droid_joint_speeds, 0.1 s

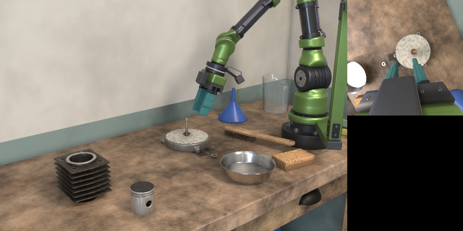R joints 64 9 76 132 -13 28 -21, 351 83 125, 34 18 -92, 49 -87 1, 40. Camera 250 1325 509, 14 -94 -31, -99 -14 -2

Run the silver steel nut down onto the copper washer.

[-0.71, -0.19, -0.18, 0.11, 0.68, -0.03, -0.58, 0.57]
